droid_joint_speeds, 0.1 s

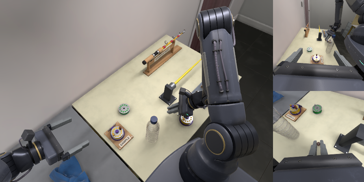R joints 28 48 -36 132 103 57 -11, 315 -314 75, 55 37 -75, 57 -82 1, 11. L joints 7 41 -8 99 54 74 42, 457 86 277, -9 -93 -35, -100 8 2, 110. Torso joints 541. Base. Camera 122 108 882, 41 -40 -82, -73 -69 -2

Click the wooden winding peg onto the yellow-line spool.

[0.44, -0.04, -0.47, -0.34, -1.13, 0.38, 0.01, 1.00, 0.00, 0.01, 0.00, -0.01, 0.00, 0.00, 0.00, 0.00, 0.003, 0.000, 0.000, 0.00]
